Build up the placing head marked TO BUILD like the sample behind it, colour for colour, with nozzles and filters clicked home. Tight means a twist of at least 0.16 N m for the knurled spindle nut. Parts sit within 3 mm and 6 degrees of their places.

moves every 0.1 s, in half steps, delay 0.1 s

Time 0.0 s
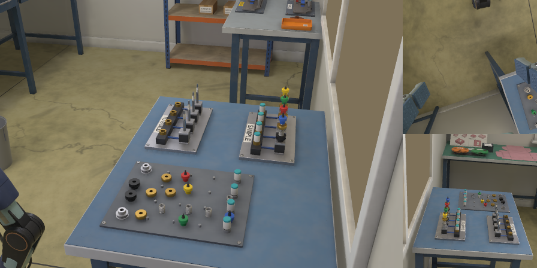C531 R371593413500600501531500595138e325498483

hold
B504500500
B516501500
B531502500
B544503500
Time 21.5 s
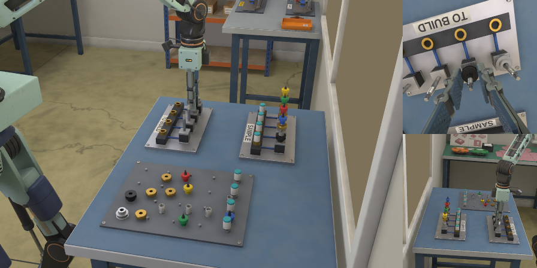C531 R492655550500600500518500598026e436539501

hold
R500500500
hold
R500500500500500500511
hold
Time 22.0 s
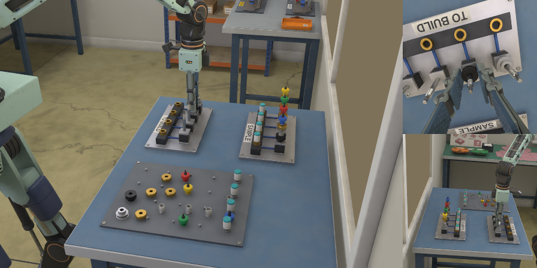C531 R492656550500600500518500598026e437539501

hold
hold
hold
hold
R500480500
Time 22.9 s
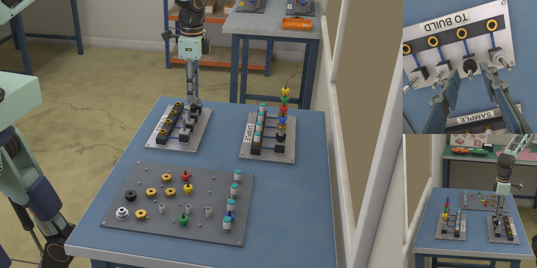C531 R492647550500600500518500598037e434535500

R476454431
R470480408
R468494401e464462439
R467502400e464468439
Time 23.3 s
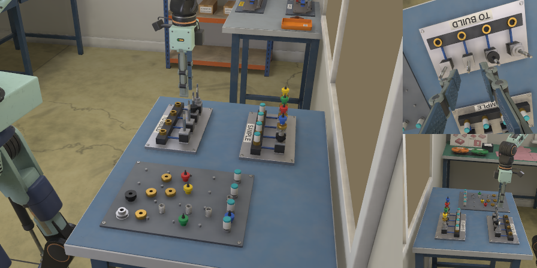C531 R487635534500600500518500598037e425524491

R465506398
R465508401
R467510400
R467510400
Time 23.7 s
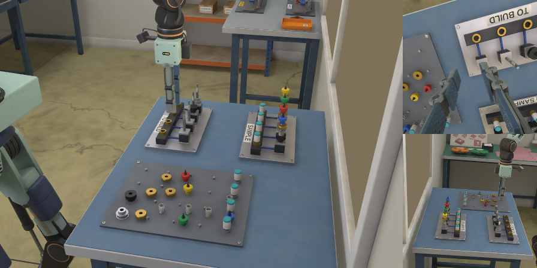C531 R479637512500600501518499598037e417517479

R467512400
R468514401
R467516400e470492459
R467518400e471494458
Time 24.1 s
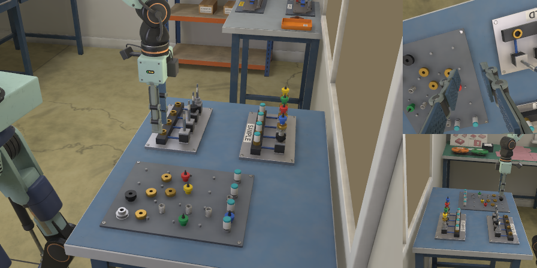C531 R471640491500600501518499598037e409513471

R467518400e474496461
R467520403e476500462
R467522403e479504462
R468526401e481506459
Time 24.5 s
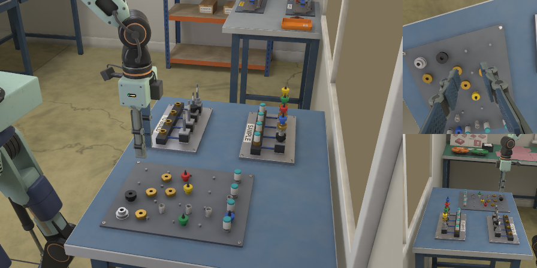C531 R464644469500600501518499598037e403512462

R468530404e486510458
R470534408e488514458
R473538420e494518460
R481538442e503518469
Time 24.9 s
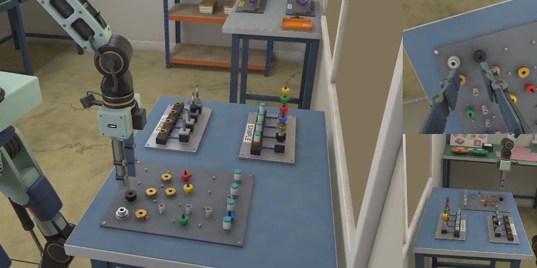C531 R457651448500600501518499598037e399515452

R490532468e508516480
R496518487e506508491
Re503502500
hold
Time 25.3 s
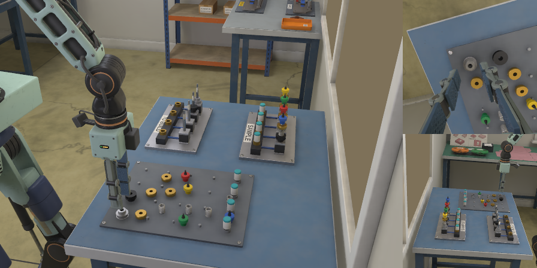C531 R454657442500600501518499598037e400518446

hold
R500506500499500499489
R499514501
R500520503
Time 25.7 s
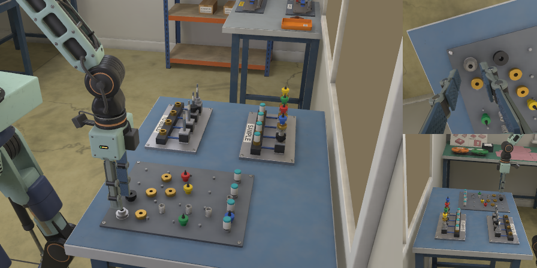C531 R454657442500600500518500598034e400518447

R500522500
R500524500
R501524501
R500518500
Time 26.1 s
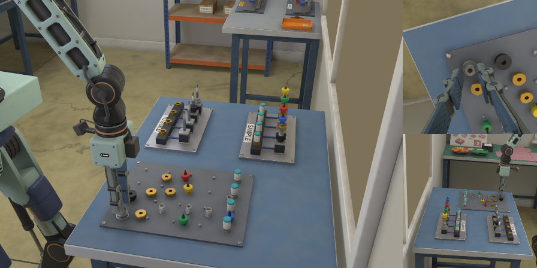C531 R454662442500600500518500598026e403521446

R499512499
R500506500
hold
hold
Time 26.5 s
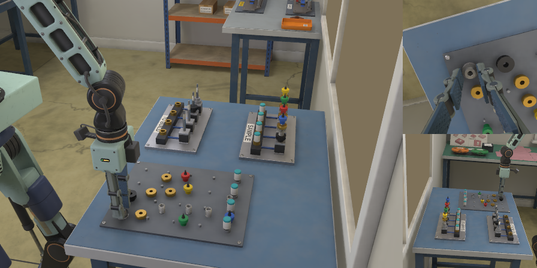C531 R454665442500600500518500598026e405522445

R500500500
R500500500500500500485
hold
hold
hold
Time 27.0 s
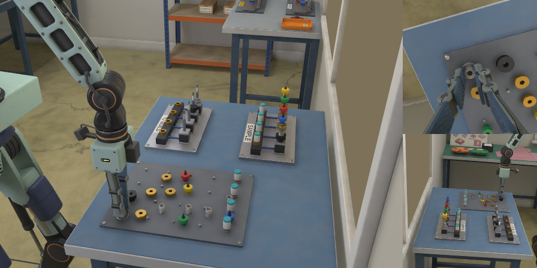C531 R454665442500600500518500598018e405522445

hold
R500500500500500500492
hold
hold
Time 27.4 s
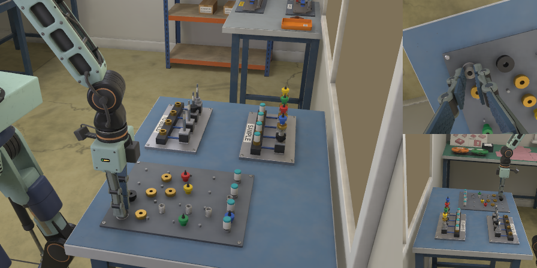C531 R454665442500600500518500598017e405522445

R500480503
R503460508
R513448532
R522446558
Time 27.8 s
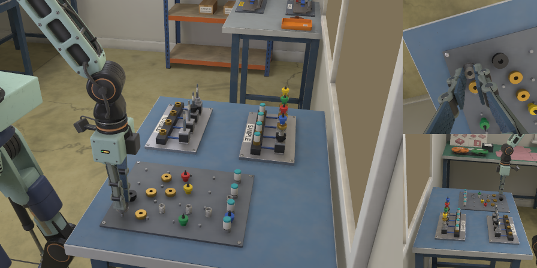C531 R455659444501600500518500598017e403520447

R527450578e497476540
R532456587
R533462592501500501500
R533466592
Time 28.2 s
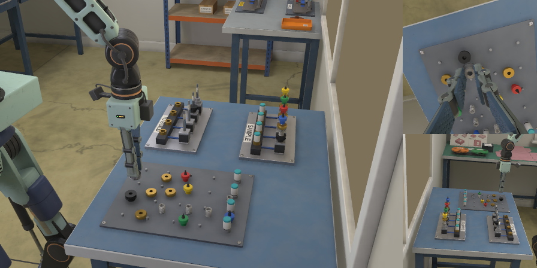C531 R461648461500600499518501598017e402514456

R535470593
R535472593
R533474592
R533476595
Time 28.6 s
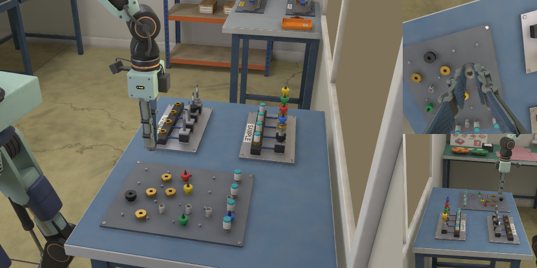C531 R469642481500600500518500598017e406513466

R536478595e526510531
R536478595e528512528
R535480593
R535482596
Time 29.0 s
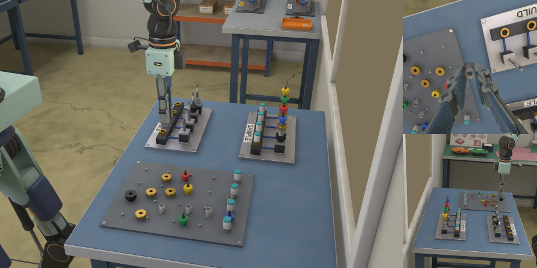C531 R477637502500600500518500598017e412514473

R535486596
R535490593
R533494592
R532498587
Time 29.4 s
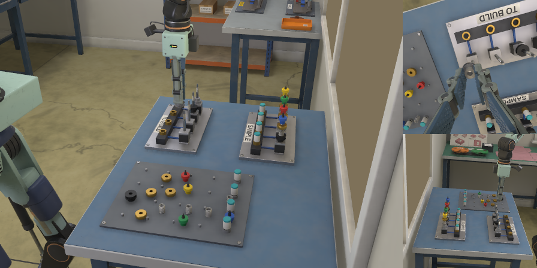C531 R485634523499600500518501598017e420519483

R523506565
R514514540
R507510516
hold
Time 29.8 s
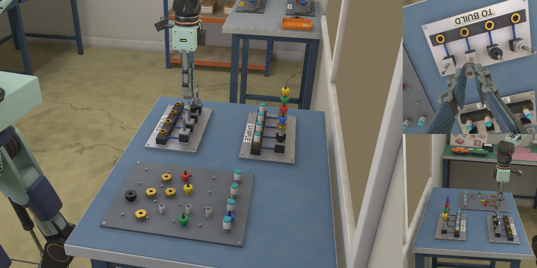C531 R489635535499600499518501598017e426524491

R500500500
hold
hold
hold
R500506500
